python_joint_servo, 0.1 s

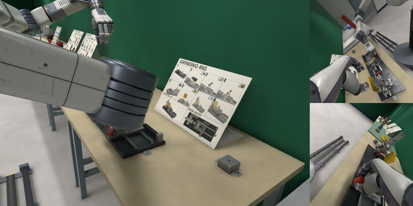R joints 68 2 -99 79 91 -45 -34, 411 177 78, 0 -1 -100, -26 97 -1, 16, tips 16 27 125, 24 57 124, 6 59 124, -10 40 59, -21 40 54. L joints 23 76 3 90 112 -102 -64, 425 471 351, 1 0 -100, -26 97 -1, 40, tips 16 -19 124, 24 -74 126, 7 -74 125, -10 -40 66, -21 -39 60. Torso joints 779. Base. Camera 328 -534 466, 32 87 -38, 94 -33 4
right.servo_j([1.194, 0.040, -1.726, 1.381, 1.580, -0.784, -0.599])
right.gripper.move(0.016)
right.move_thumb(0.016, 0.027, 0.125)
right.move_index(0.024, 0.057, 0.124)
right.move_middle(0.006, 0.059, 0.124)
right.move_ring(-0.010, 0.040, 0.059)
right.move_little(-0.021, 0.040, 0.054)
left.servo_j([0.401, 1.322, 0.045, 1.565, 1.961, -1.778, -1.114])
left.gripper.move(0.040)
left.move_thumb(0.016, -0.019, 0.124)
left.move_index(0.024, -0.074, 0.126)
left.move_middle(0.007, -0.074, 0.125)
left.move_ring(-0.010, -0.040, 0.066)
left.move_little(-0.021, -0.039, 0.060)
torso.move(0.779)
base.move(0.000, 0.000, 0.000)

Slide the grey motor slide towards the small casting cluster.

right.servo_j([1.196, -0.012, -1.740, 1.343, 1.586, -0.767, -0.587])
right.gripper.move(0.001)
right.move_thumb(0.018, 0.053, 0.116)
right.move_index(0.022, 0.052, 0.122)
right.move_middle(0.006, 0.053, 0.122)
right.move_ring(-0.010, 0.040, 0.058)
right.move_little(-0.021, 0.041, 0.052)
left.servo_j([0.395, 1.321, 0.048, 1.557, 1.961, -1.778, -1.123])
left.gripper.move(0.041)
left.move_index(0.023, -0.074, 0.126)
left.move_little(-0.021, -0.040, 0.059)
